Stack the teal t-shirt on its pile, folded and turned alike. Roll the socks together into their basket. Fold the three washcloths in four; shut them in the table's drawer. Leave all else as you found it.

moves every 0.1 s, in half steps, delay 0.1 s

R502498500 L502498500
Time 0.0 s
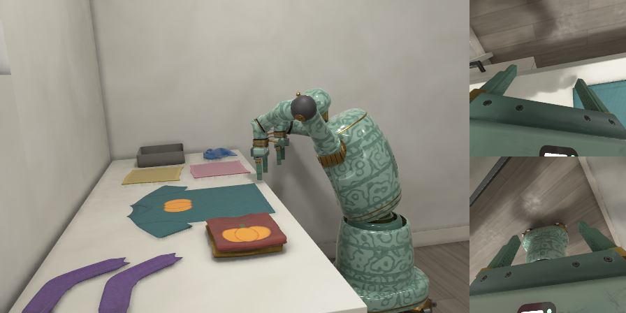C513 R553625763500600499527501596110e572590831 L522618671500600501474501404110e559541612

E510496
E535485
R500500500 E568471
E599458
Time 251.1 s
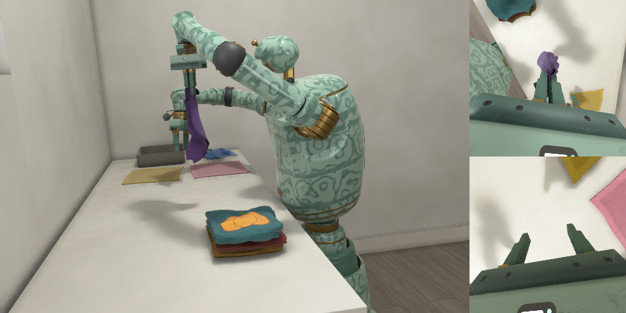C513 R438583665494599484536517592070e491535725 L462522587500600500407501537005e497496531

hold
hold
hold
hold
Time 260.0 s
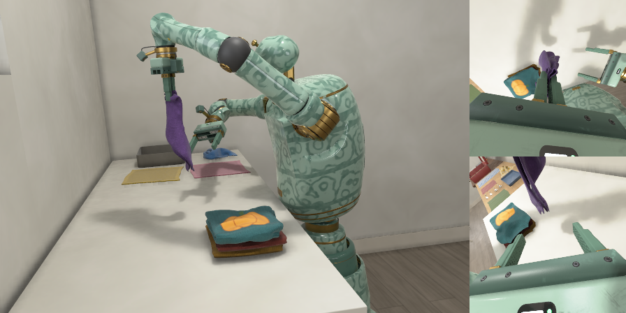C513 R465570602470547417410515541090e484548719 L447525572500600500549500587005e500494529

L499500506500530500500
L499502506500528500500
L499502506500528500500
L499502506500528500500
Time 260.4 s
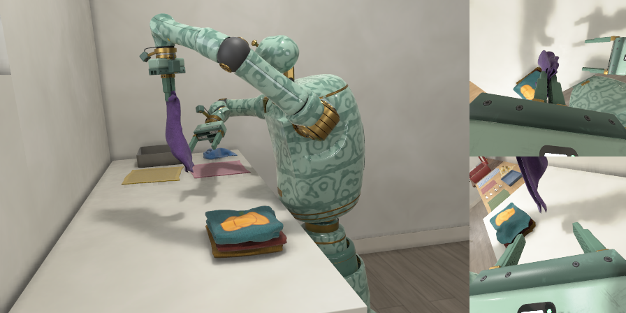C513 R465570602470547417410515541090e484547719 L446525573500600500567500574005e500494530

L499500506500528500500
L499500506500524500500
L499500504500516500500
L500500502500508500500
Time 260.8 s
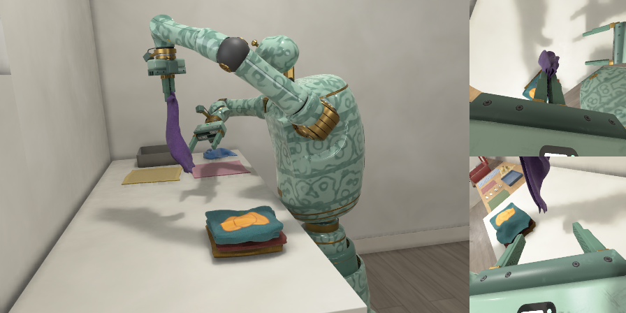C513 R465570602470547417410515541090e484547719 L446526575500600500579500561005e500494531

hold
hold
hold
hold
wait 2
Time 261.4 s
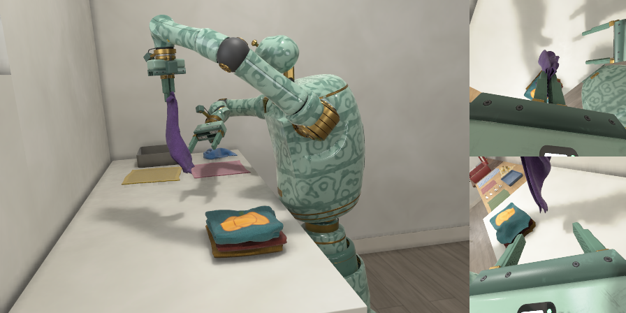C513 R465570602470547417410515541090e484548719 L446526575500600500580500559005e500494532

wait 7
R501496492500500500496
R501492484502498502489
R498490473506496503500
R497490467508496503492
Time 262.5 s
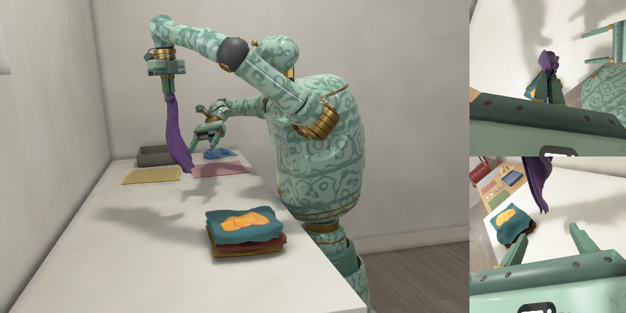C513 R465569600470547417410514541079e482547718 L446526575500600500580500559005e500494532

R498490465508496503500
R497494467508496503493
R497496467508496503500
R497498467506496503495
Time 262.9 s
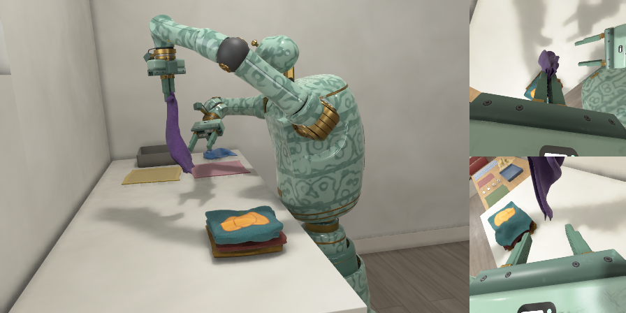C513 R464568593472551419408510538064e476544710 L446526575500600500580500559005e500494532

R495498469506496503500
R495500471e483486469
R495504471
R495506471500500500496
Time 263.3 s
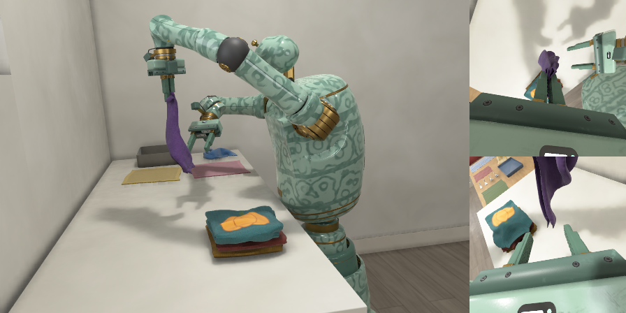C513 R462568586473554420407508536059e471542702 L446526575500600500580500559005e500494532

R494512473
R492516472
R492520472
R492522472500500502496
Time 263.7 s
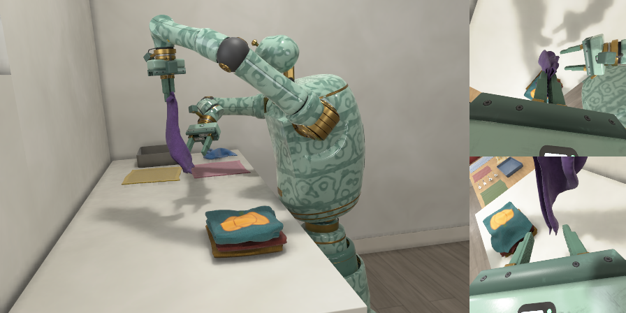C513 R461570580473554420407508536055e468543695 L446526575500600500580500559005e500494532

R492524474
R492526476
R493522481
R496516487
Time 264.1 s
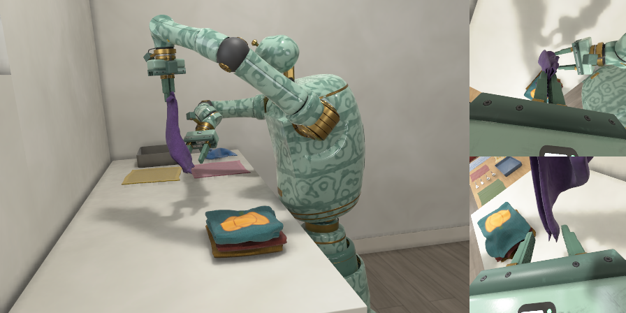C513 R459575574473554420407507536051e466547690 L446526575500600500580500559005e500494532

R499508494
hold
hold
R500498500500500500488
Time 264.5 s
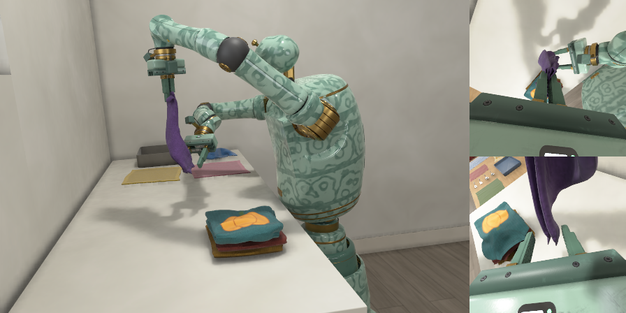C513 R458578572473554420407507536051e465548688 L446526575500600500580500559005e500494532

R498498502500500500477
R498498502
R498500502
hold
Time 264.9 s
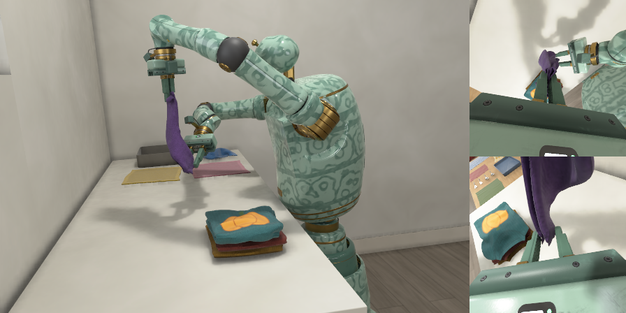C513 R457578573473554420407507536028e465548688 L446526575500600500580500559005e500494532

hold
R500498500500500500490
hold
hold
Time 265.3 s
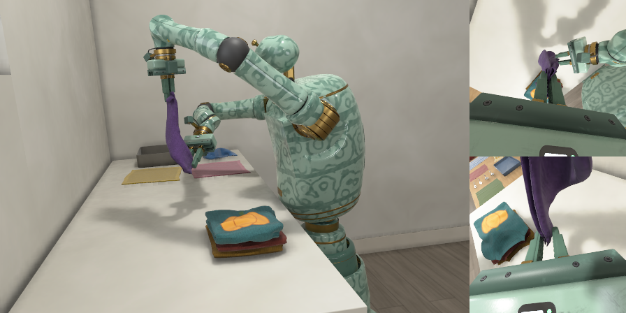C513 R457578573473554420407507536018e465548688 L446526575500600500580500559005e500494532

R500498502500500500490
hold
R502500500
hold
R502500500500500500495
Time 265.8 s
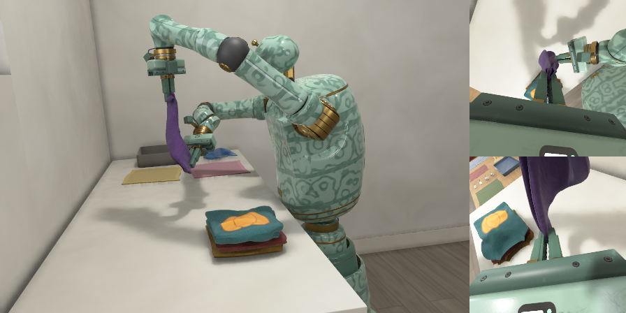C513 R457578573473554420407507536006e465548689 L446526575500600500580500559005e500494532

hold
hold
hold
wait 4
L502500498500492500500
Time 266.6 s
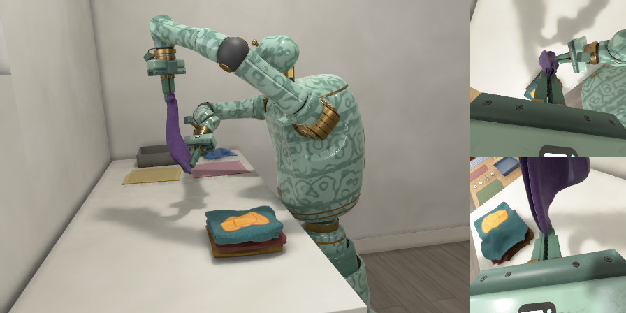C513 R457578573473554420407507536004e465548689 L446526575500600500580500559005e500494532

L504500499500484500500e497508493
L505500497500476500500
L505500497500470500500
L507498497500466500500
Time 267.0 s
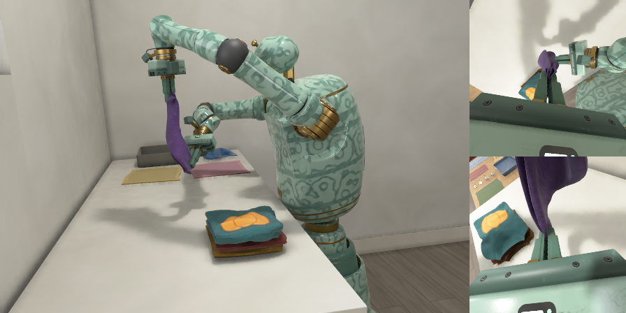C513 R457578573473554420407507536004e465548689 L446526574500600500572500570005e499495530

L508498499500466500500
L507500497500466500500
L505500497500466500500
L505500497500464500500
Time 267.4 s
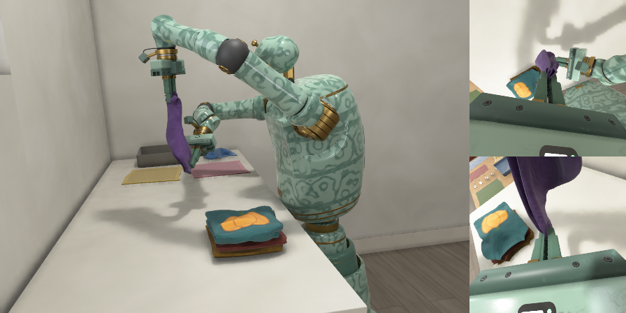C513 R457578573473554420407507536004e465548689 L447526574500600500552500586005e499495529

L507500497500464502500
L507500495500464502500
L507498495500466500500
L507498497500466500500
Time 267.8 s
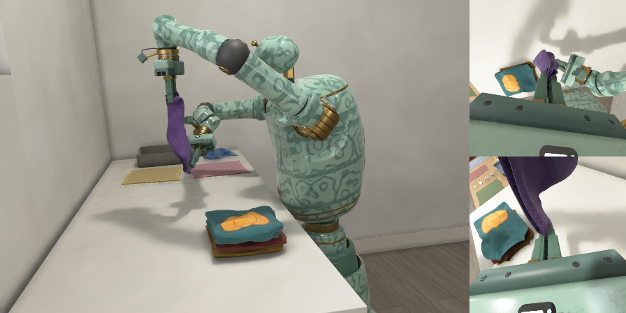C513 R457578573473554420407507536004e465548689 L448526573500600500528500596005e499495527

L507500497500464500500
L507500495500464500500
L507498495500466500500
L507498497500466500500
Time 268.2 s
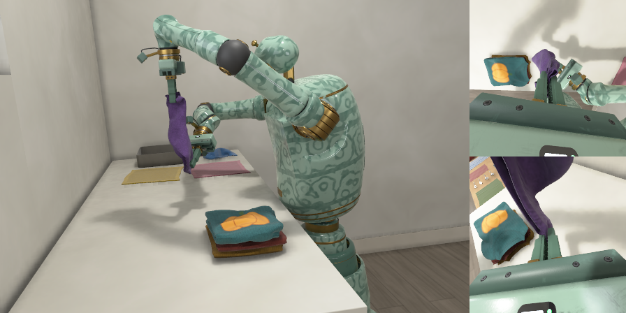C513 R457578573473554420407507536004e465548689 L449526572500600500502500600005e500496526

L507500497500466500500
L507500495500466500500
L507498495500466500500
L507498495500464500500
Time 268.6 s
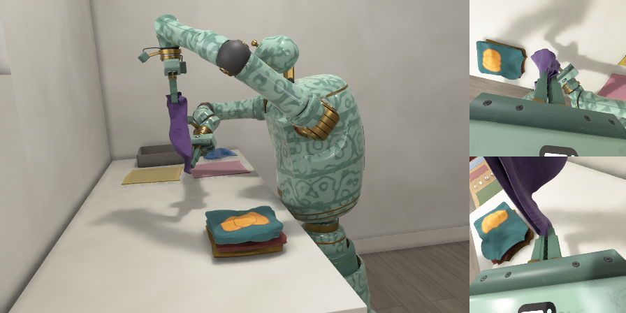C513 R457578573473554420407507536004e465548689 L450526571500600500477500597005e500496524

L509500497500464500500
L507500497500466500500
L507498495500466500500
L507498495500464500500
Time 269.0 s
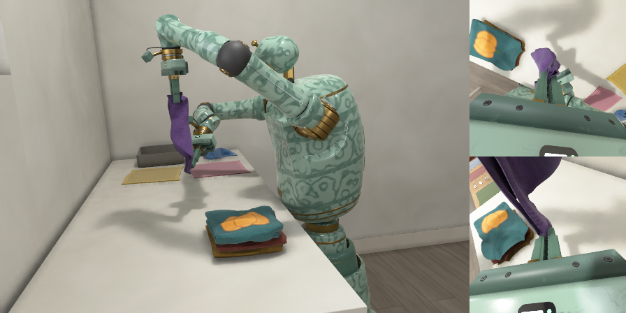C513 R457578573473554420407507536004e465548689 L452526570500600500453500588005e500496522

L509500495500464500500
L509500495500466500500
L507498495500466500500
L507498495500466500500e498510489
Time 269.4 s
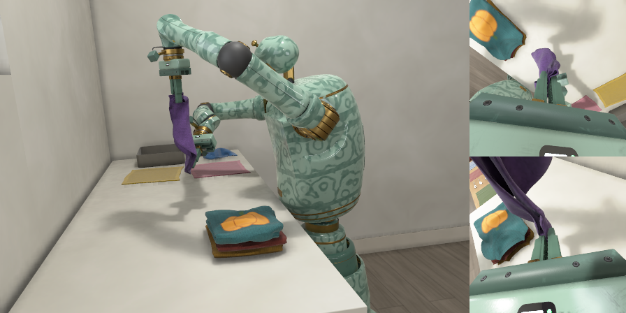C513 R457578573473554420407507536004e465548689 L453526569500600500432500573005e500497520

L507498495500466500500
L507500493500466500500
L509500495500466500500
L509498495500464500500
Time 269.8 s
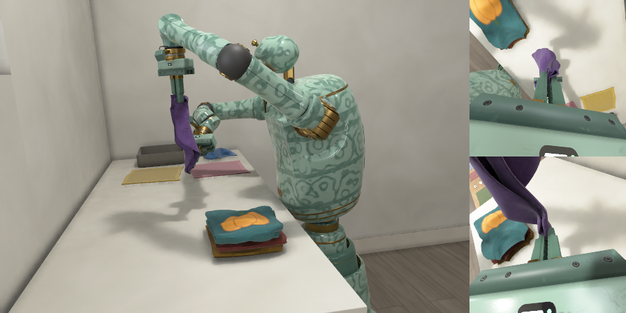C513 R457578573473554420407507536004e465548689 L454526568500600500416500554005e500499519

L507498495500466500500
L507498495500474500500
L505500497500482500500
L504500499500490500500
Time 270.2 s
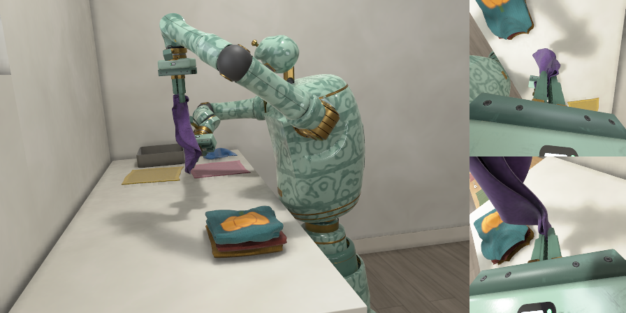C513 R457578573473554420407507536004e465548689 L455526567500600500406500535005e500499517

hold
hold
L500498500
hold
L502498500500498502500
